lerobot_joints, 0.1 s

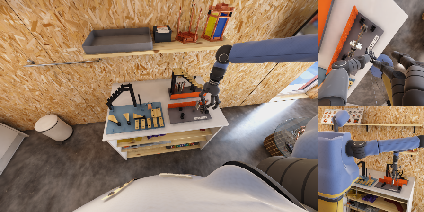R joints 109 62 -127 115 -71 4 -67, 608 -439 193, -10 1 -100, -88 -46 8, 32, tips 0 -13 174, 15 66 178, -15 16 176. Torso joints 791. Head -9 52. Camera 130 -20 840, 61 -9 -79, -15 -99 -1
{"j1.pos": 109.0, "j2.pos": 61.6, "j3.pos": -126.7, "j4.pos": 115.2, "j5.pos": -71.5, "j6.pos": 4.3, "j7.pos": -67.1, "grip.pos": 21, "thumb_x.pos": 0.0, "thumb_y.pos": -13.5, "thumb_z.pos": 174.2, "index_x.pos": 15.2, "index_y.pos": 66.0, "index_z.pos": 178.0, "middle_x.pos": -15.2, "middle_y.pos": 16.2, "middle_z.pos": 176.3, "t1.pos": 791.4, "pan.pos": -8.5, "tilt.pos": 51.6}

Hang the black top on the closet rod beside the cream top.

{"j1.pos": 107.8, "j2.pos": 60.7, "j3.pos": -126.9, "j4.pos": 111.6, "j5.pos": -70.8, "j6.pos": 4.2, "j7.pos": -70.6, "grip.pos": 11, "thumb_x.pos": 0.0, "thumb_y.pos": -9.4, "thumb_z.pos": 172.7, "index_x.pos": 15.2, "index_y.pos": 65.6, "index_z.pos": 178.3, "middle_x.pos": -15.2, "middle_y.pos": 9.3, "middle_z.pos": 173.4, "t1.pos": 792.7, "pan.pos": -8.5, "tilt.pos": 51.5}
